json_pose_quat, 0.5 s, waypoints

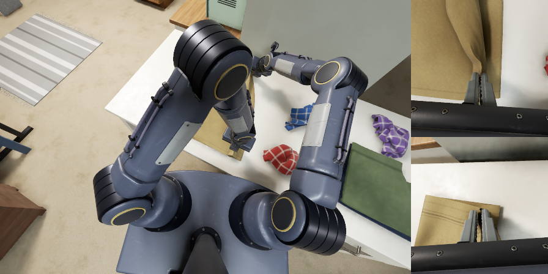R 749 -113 836, 55 28 -79, -5 -93 -37, 7. L 331 -75 833, 13 -5 -99, -34 -94 0, 2. Base. Head 9 66. Camera 33 8 1557, 40 6 -91, 15 -99 0
{"right": {"position": [0.749, -0.113, 0.836], "rotation": [0.173, -0.942, 0.075, -0.278], "gripper": 0.007}, "left": {"position": [0.331, -0.075, 0.833], "rotation": [0.012, 0.983, -0.170, 0.068], "gripper": 0.002}, "base": [0.000, 0.000, 0.000], "head": [0.149, 1.150]}

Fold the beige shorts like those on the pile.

{"right": {"position": [0.743, -0.130, 0.834], "rotation": [0.166, -0.942, 0.075, -0.282], "gripper": 0.031}, "left": {"position": [0.324, -0.093, 0.829], "rotation": [0.010, 0.983, -0.170, 0.069], "gripper": 0.026}, "base": [0.001, 0.000, 0.000], "head": [0.146, 1.149]}
